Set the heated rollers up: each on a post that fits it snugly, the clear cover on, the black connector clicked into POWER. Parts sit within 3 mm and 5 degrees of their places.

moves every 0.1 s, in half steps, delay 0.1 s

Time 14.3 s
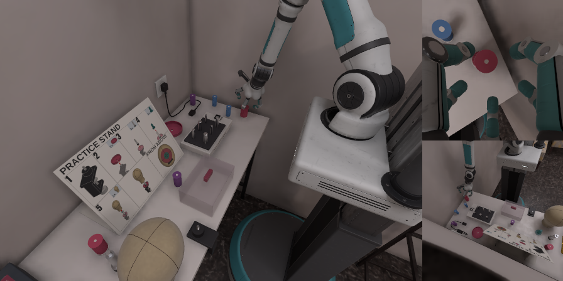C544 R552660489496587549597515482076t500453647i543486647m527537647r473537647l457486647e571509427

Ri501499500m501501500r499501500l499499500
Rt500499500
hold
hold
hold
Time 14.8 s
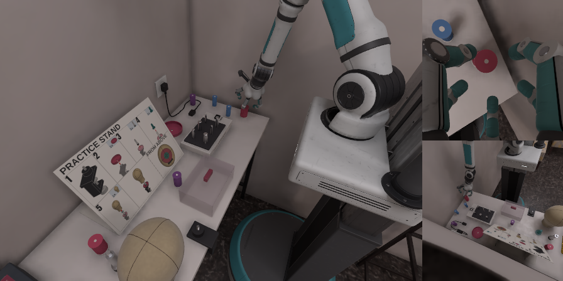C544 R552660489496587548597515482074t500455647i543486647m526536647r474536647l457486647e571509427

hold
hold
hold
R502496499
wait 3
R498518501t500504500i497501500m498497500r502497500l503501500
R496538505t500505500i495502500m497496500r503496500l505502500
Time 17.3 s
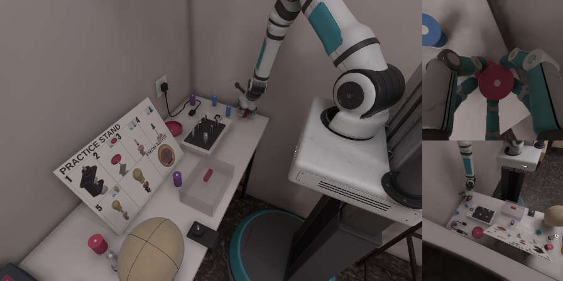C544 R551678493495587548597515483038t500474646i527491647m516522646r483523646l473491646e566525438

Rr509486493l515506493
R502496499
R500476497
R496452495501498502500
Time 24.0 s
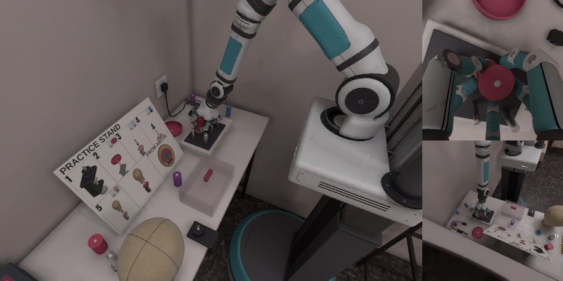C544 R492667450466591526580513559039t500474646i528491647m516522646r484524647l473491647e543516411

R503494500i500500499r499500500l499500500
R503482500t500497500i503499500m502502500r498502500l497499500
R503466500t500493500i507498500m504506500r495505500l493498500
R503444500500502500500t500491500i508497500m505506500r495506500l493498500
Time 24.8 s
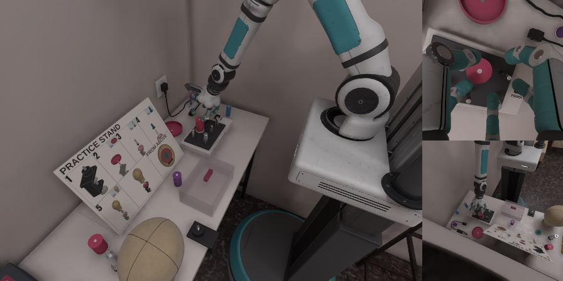C544 R493651455467590528584514552058t500463646i536489647m522530647r478530647l464489647e551506407

R534506597499532508500
R538520599499534508500
R538522599500534510500
R538522599500534510500
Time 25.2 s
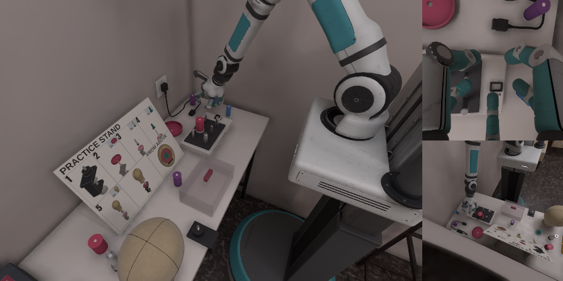C544 R500652477469589535593521530058t500463646i536489647m522530647r478530647l464489647e555509415

R536520593500532510500
R528516569500522507500
R520510543501514502500
R516506531503510500500
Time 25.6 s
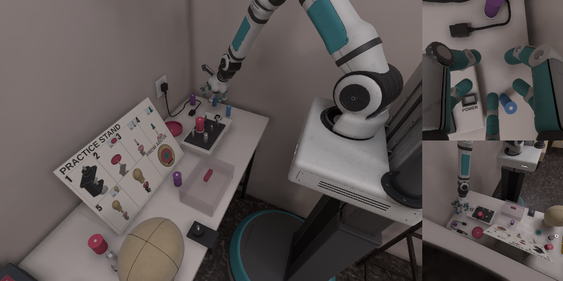C544 R506657495472587540596526511058t500463646i536489647m522530647r478530647l464489647e557516424

R513506528504510499500
R512506529503510498500
R511506532503510498500
R512510536503512498500
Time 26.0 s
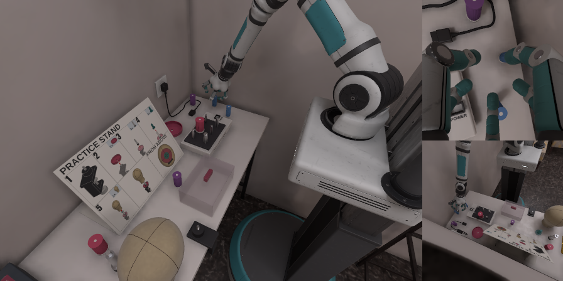C544 R508658501474586543596526505058t500463646i536489647m522530647r478530647l464489647e557519427

R512512539504512495500
R512516536505512494500
R510518530506512491500
R506520521506508491500
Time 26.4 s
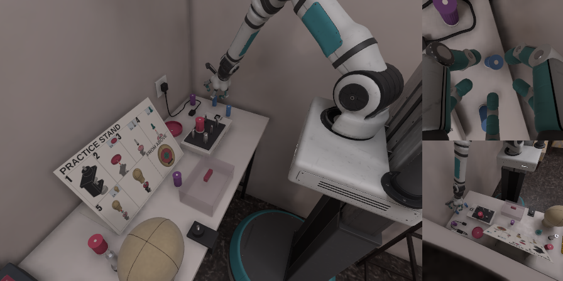C544 R511662510482585549597523496058t500463646i536489647m522530647r478530647l464489647e556524431

R502510509
R501502502
hold
hold
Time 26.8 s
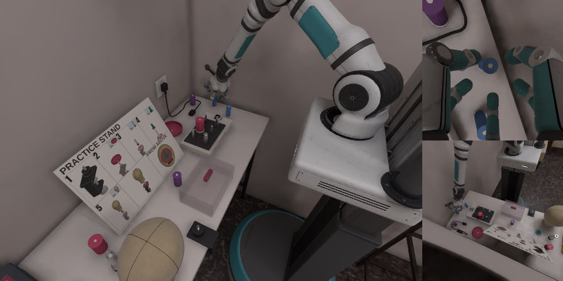C544 R512664512486585550598520495058t500463646i536489647m522530647r478530647l464489647e554527432

R500518503t500501501i498500500m499498500r502497500l503501500
R497538510t500504501i495501500m497496500r503495500l506502500
R498548511t500505500r503495500
R497544512503502500500t500506500i495502500m497496500r504495500l506502500
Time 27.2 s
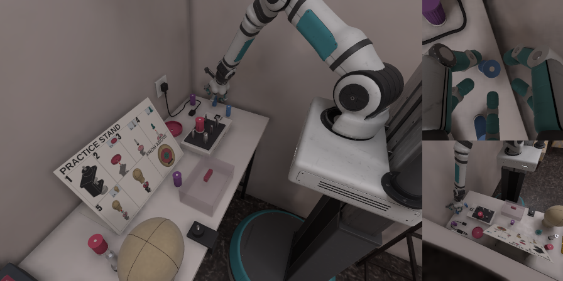C544 R511670514486585550598520495052t500465647i533489647m520528647r480527647l468490647e553531434

R498538511t500506500i495502500m497496500r504495500l506502500
R498528507t500506500i495502500m497496500r504495500l506502500
R500514503t500506500i495502500m497496500r504495500l506502500
Rt500506500i495502500m497496500r504495500l506502500
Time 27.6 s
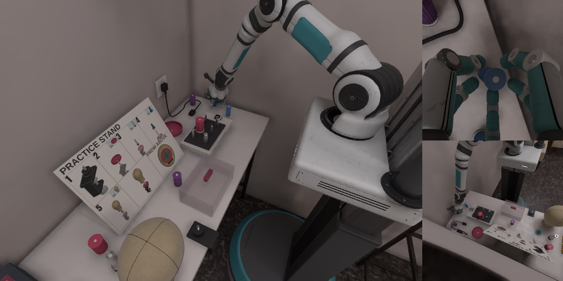C544 R511677516486585551598520494041t500472647i528491647m517524647r484522647l474492647e551539437

Rt500506500i495502500m497496500r504495500l506502500
Rt500506500i495502500m497496500r504494500l506502500
Rt500506500i497501500m497496500r504494499l504501499
Rt500501500i499500500m497496500r500498499l501500499
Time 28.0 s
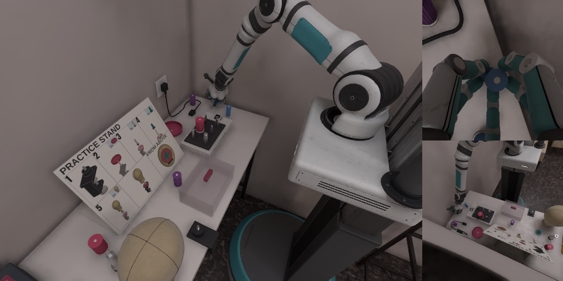C544 R510678516486585552598520494027t500480647i523493648m514519647r488517648l480494648e551540437

Rt500500499i499500499m497496500r500499498
Rm496495500
Rt500506498i493502497m498497498r505493497l506502497
Rt500511495i487504494m495493494r508488494l512504494
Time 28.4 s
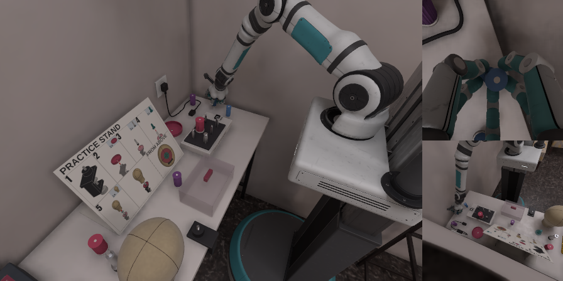C544 R510678516486585551598520494025t500479647i524492647m511516648r488517647l479493647e551540437

Rt500514493i483506491m491488491r511485491l517506491
Rr510485491
Rt500512494i485504493
R502494499m492487492r509484491
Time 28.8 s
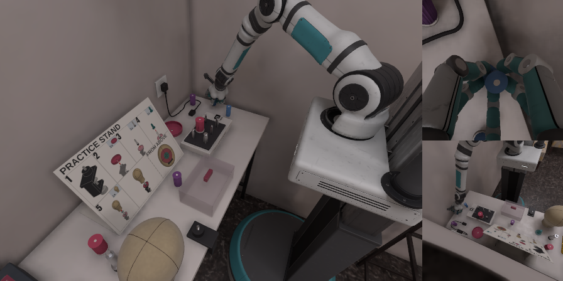C544 R510678516486585551598520494022t500482646i521494646m511516646r490516647l482494646e551540437

R503474498501496504500
R502454496500494507500
R500448490500492507500
R499454483500492507500
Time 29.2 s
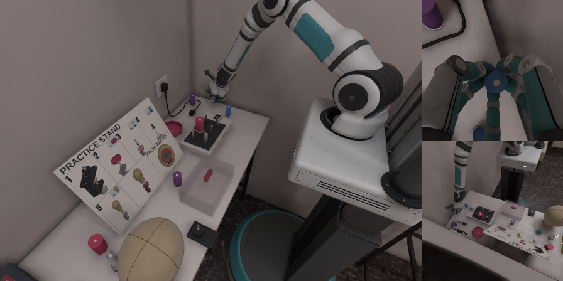C544 R510671516482584551597523497022t500482646i521494646m511516646r490516647l482494646e553535436

R501456482498492507500
R498458481498492507500
R498464474497490502500
R496470465496490501500
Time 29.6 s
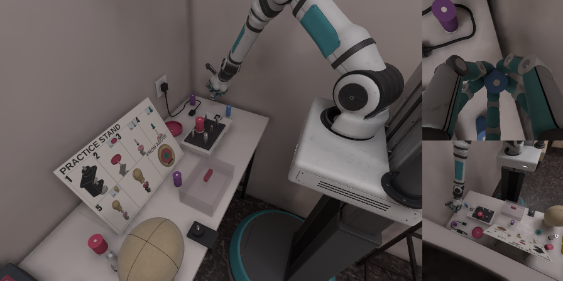C544 R509662512475583549596527503022t500482646i520493646m511516646r490516647l482494646e556526433

R494472462494490499500i487505494
R494474462494488499500
R492474453493486498500
R485472431492482493500
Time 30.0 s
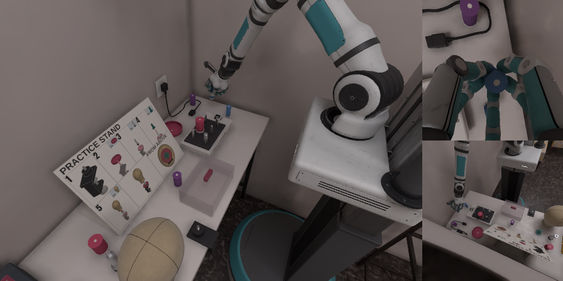C544 R508657503472586543596526510022t500482646i521494646m511516646r490516647l482494646e558520429

R482470411491478492500
R480470405492478489500
R479470406493476488500
R480472407493476488500
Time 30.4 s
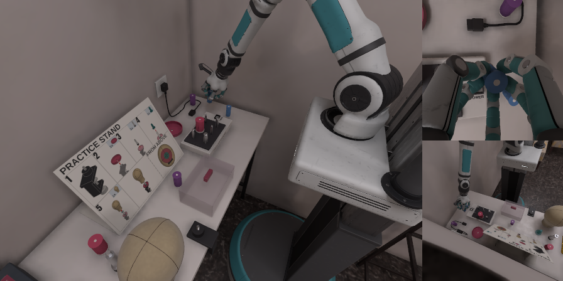C544 R503651484472590533595521524022t500482646i521494646m511516646r490516647l482494646e558511420

R481478416494478489500
R484488429494480489500
R488500448494484489500
R494510469494488492500i486504494m491486491r508483490l514506492
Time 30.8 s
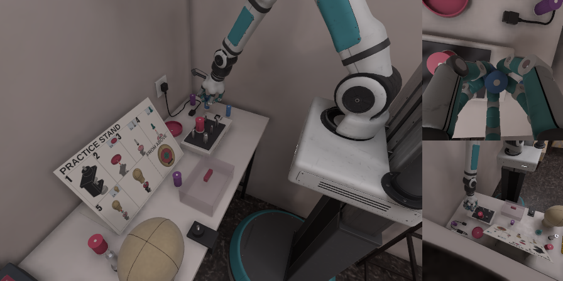C544 R499647467475593526591514538022t500482646i521494646m511516646r490516647l482494646e557505411

R498514487496492495500
R500508497
R502502499497500500500
hold
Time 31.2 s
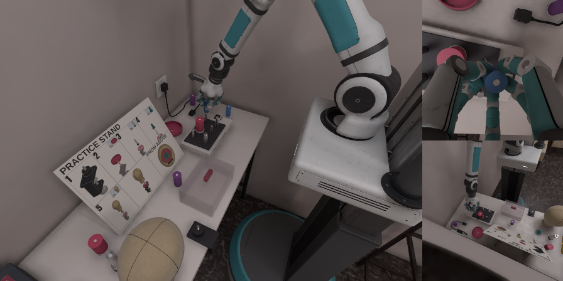C544 R499650464477595522590512542022t500481647i520494647m511515646r489516647l482494646e555506411

R503498500500500500500
hold
hold
R502500499501498502500
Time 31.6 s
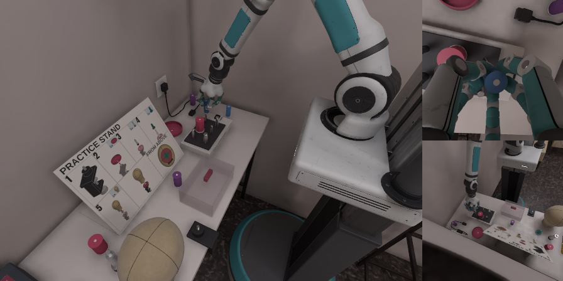C544 R499650464477595522590512542022t500481647i520494647m511515646r489516647l482494646e555506411

R503502500508496504500
R506504501512494506500
R506504501512492506500
R504504499509492506500
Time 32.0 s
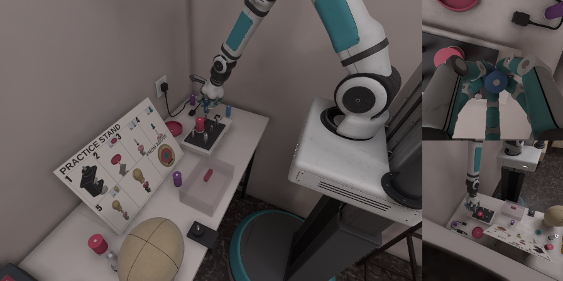C544 R499650464474593527588512546022t500481647i520494647m511515646r489516647l482494646e555506411

R502506496505494504500
R500508497
R500508500t499511495i487504493l514507492
R501508502
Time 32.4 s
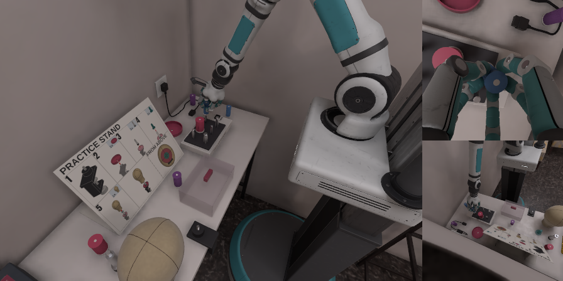C544 R499652464471591528586512550022t500481647i520494647m511515646r489516647l482494646e554506411

R503506500
R503506500499500498500
R503508500
R501508502
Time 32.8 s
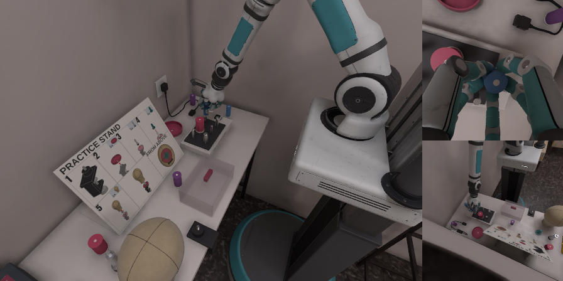C544 R499654464471592528586512550022t500481647i520494646m511515646r489516647l482494646e553508412

R503508500
R503506500
R503506500
R503506500
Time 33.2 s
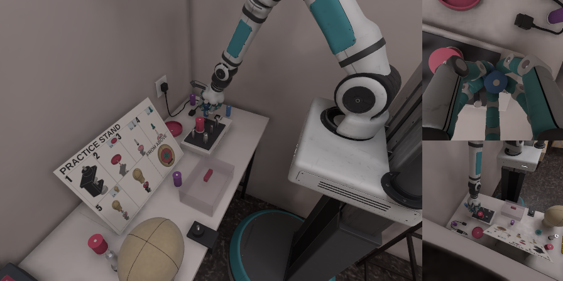C544 R499656464471592528586512550022t500481647i520494646m511515646r489516647l482494646e552509413

R503508500
R503510500
R503510500
R503508500t499512494i488503494m492486491r509484490l515508491
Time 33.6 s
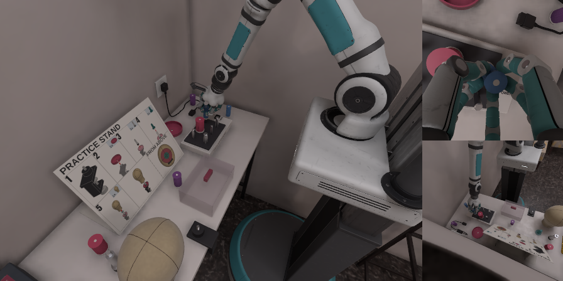C544 R499658464471592528586512550022t500481647i520494646m511515646r489516647l482494646e551511414

R503508500
R503510500
R503510500
R503510500
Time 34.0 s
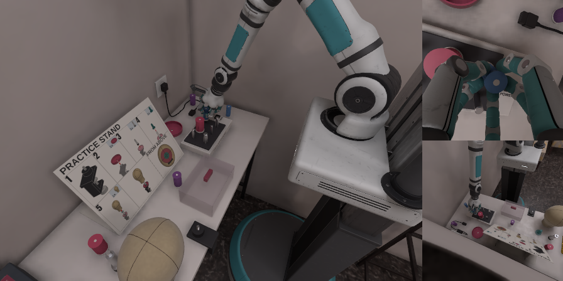C544 R499661464471592528586512550021t500481647i520493646m511515646r489516647l482494646e550512415

R503510500
R503510500
R503508500
R503508500
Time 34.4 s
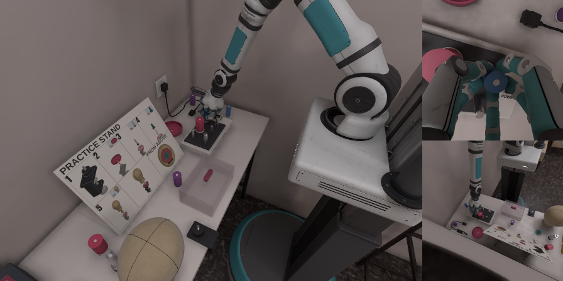C544 R499663464471592528586512550021t500481647i520493646m511515646r489516647l482494646e549514416

R503510500
R503510500
R503510500
R503506500
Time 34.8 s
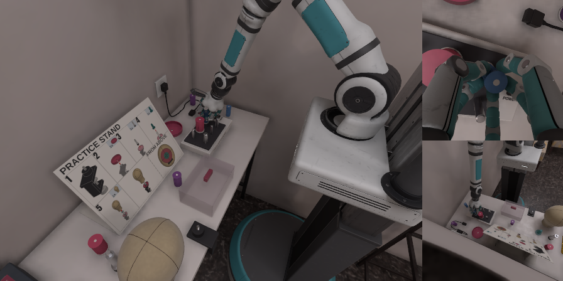C544 R499665464471592528586512550021t500481647i520493646m511515646r489516647l482494646e548516417

hold
R503500500
hold
Rt499511495i489504495r508484491l515507492
Rt499505498i495502498m496493496r504492496l507503496
R503498500t500499500i499500500m500500501r501500500l500501500
Ri500499500m500501500r500501500l499500500
Ri500500499r499500500
R503498500t500500499i501500499m500500499r499500499l499500499
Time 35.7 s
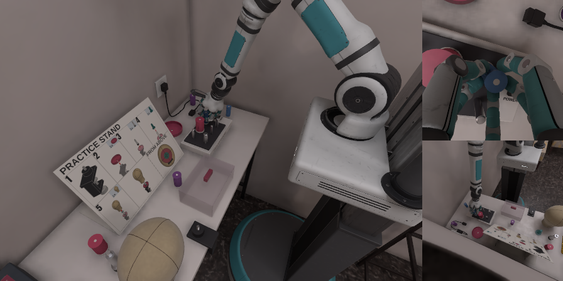C544 R499666464471592528586512550025t500480647i522493647m512516647r489517648l480493647e548516417

R503496500t500499499m501501499r499501499l499500499
R503486500t500494500i505498500m504504500r496505500l495499500
R503472500t500490500i508497500m506507500r494507500l492498500
R501454502500502500500t500489499i510497500m507509500r493508499l490497500
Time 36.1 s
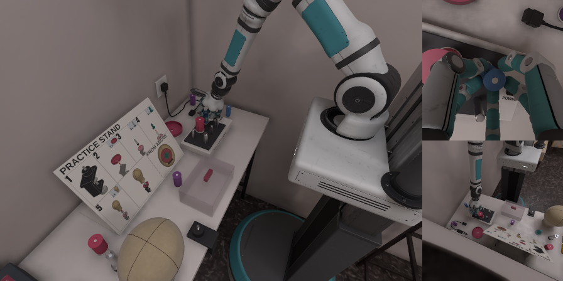C544 R499664464471592528586512550032t500476647i525492646m514519646r486520647l477493646e548515417

R501434504500504503500t500490499i511497500m507510500r494508499l489496500
R492432526500508503500t500490500i511497500m507510500r494509500l489496500
R482444556498514504500t500492500i509497500r495508500l491497500
R473472583496520505500i504498500r496505500
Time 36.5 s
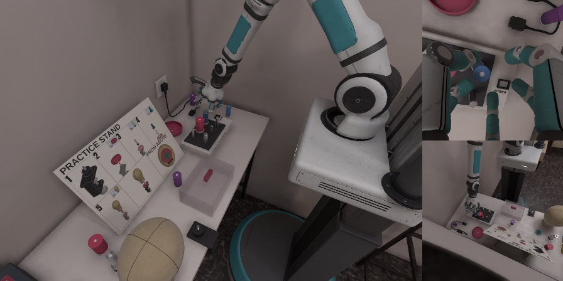C544 R497652468471591529588514546058t500462646i537488646m522530646r479530647l465488646e553508413

R470504596498522507500t500498500i501500500
R470524599498524507500i499500500l499500500
R469528599498524507500
R470526596499522508500
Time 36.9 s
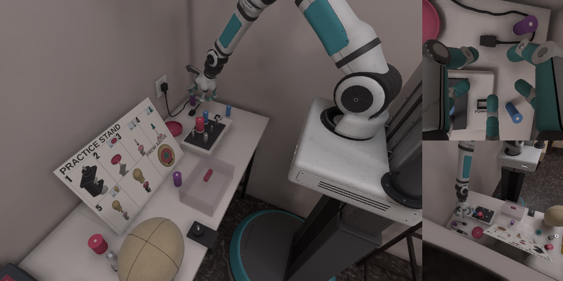C544 R490653489472591531594519530065t500459646i540487646m524532646r476533646l461487646e552515420

R470526593499520508500
R474526585500518507500
R476526571499514506500
R483524551501508504500
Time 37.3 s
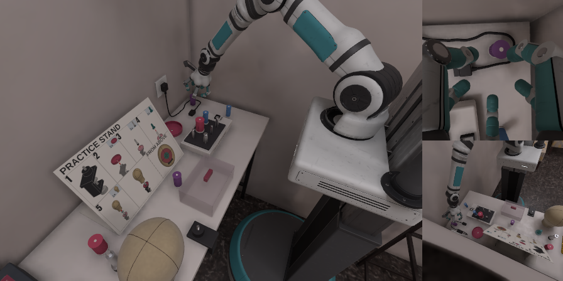C544 R484659509472590534596524515065t500459646i539487646m524532646r476533646l461487646e548530430

R489524531501504502500
R495518514
hold
R502498499501500502500
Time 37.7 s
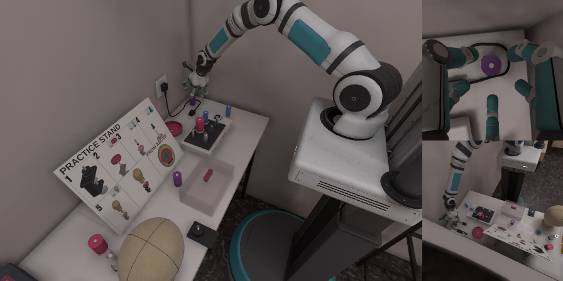C544 R481664515473590534596524512065t500459646i539487646m524532646r476533646l461487646e546540434

hold
Rt500499500
R498510501t500503500i497501500m498498500r502497500l503501500
R495530504t500504500i496502500m497497500r503496500l504501500
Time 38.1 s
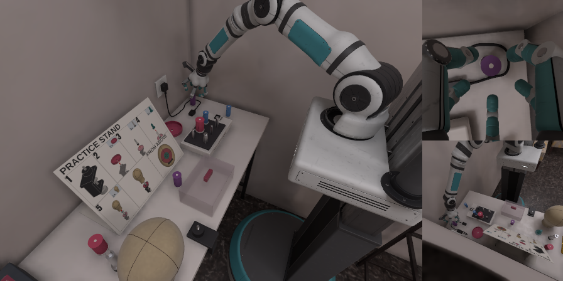C544 R481664515472590535596525513066t500459646i539487646m524532646r476533646l461488646e547540434

R494544505501500502500i496502500l504501500
R495546506t500504500i496502500m498497500r503496500l504501500
R496540505t500504500i496501500m498497500r503496500l504501500
R498530504t500504500i496501500m498497500l504501500
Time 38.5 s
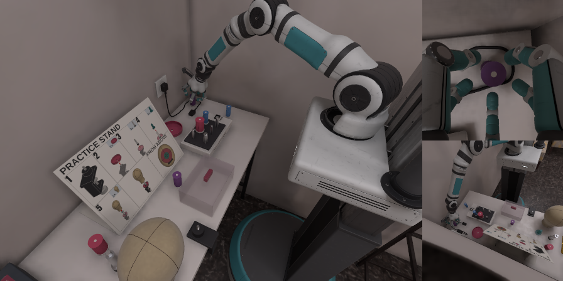C544 R480673517472589535596525513057t500463646i535489646m521530646r479529646l465489646e545548436

R498518501t500504500i496501500m498497500r503496500l504501500
Rt500504500i496501500m498497500r503496500l504501500
Rt500504500i496501500m498497500r503496500l504502500
Rt500504500i496501500m498497500r503496500l504502500
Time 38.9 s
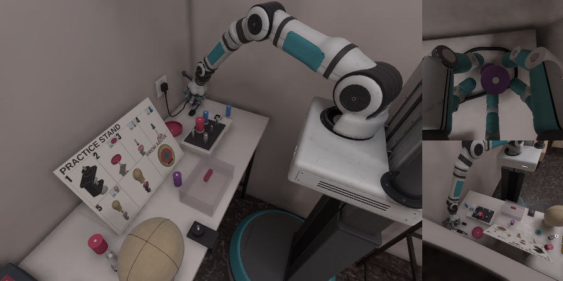C544 R479678517472589535596525513047t500469646i530490646m519526646r482524647l470490646e544553437

R502498499t500504500i496501500m498497500r503496500l504502500
Rt500504500i496501500m498497500r503496500l504501500
Rt500504500i495502500m498497500r503496500l505501500
Rt500504500i500501500m498497500r500500499l505501500
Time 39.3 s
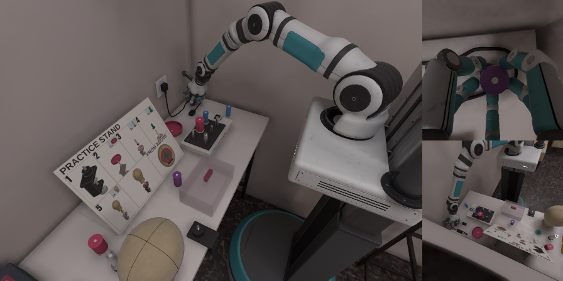C544 R479678517472589535596526513037t500474646i526491647m516523646r485520647l474492646e544553437

Rt500499500m498497500r500501499l505501500
Ri500500499m498497500l501500500
Rm498497500
Rm497496500r499500500
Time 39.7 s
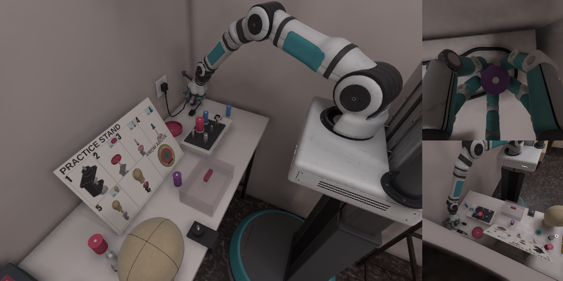C544 R479678517472589535596526513034t500474646i527492647m514520646r485521646l478493647e544553437

Rt500503499i494502498m498497498r502496498l506502497
Rt500508497i489504495m495493495r506492496l512504494
R502482499t500511495i484505492m492489492r509488493l517506491
R502456496i486504493
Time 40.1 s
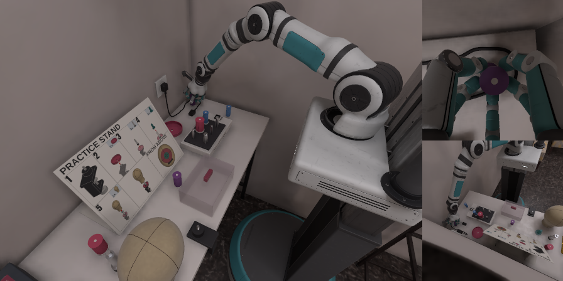C544 R479678517472589535596525513030t500476646i524493646m513518646r487519645l479493646e544553437

R509432486t500508496
R519418465499500498500
R532422443498498497500r506490494
R543440424496498495500
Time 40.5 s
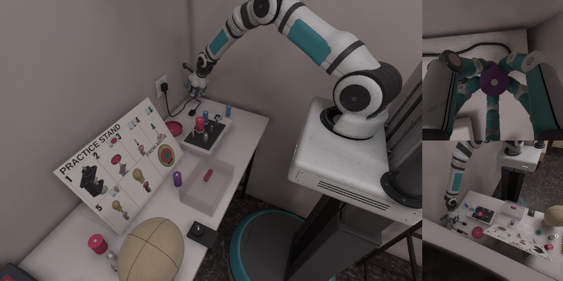C544 R481665514472589535596525513029t500477645i524493645m513517645r487518645l479493646e546540433

R549456415495498496500
R551462411495496496500
R552464410494496495500
R552464410494496495500
